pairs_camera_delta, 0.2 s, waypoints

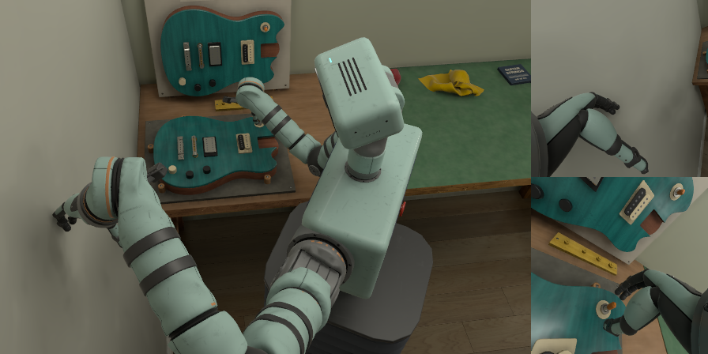R -23 -201 1661, -2 64 77, 37 -71 60, 42, tips 8 12 104, 18 66 105, 3 66 106. L -270 88 810, -2 64 77, 92 31 -24, 81, tips 13 10 103, 18 -89 104, 4 -90 105. Base. Camera 1223, 2 -65 -76

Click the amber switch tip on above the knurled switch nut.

R: position x=+0 y=-4 z=-8 rotation rx=+0.0 ry=+0.1 rz=-0.1 grip=+1 thumb thumb_x=+0 thumb_y=+0 thumb_z=+0 index index_x=+0 index_y=+0 index_z=+0 middle middle_x=+0 middle_y=+0 middle_z=+0 | L: position x=+0 y=+0 z=+0 middle middle_x=+0 middle_y=+0 middle_z=+0 | base forward=+0 left=+0 turn_left=+0.0
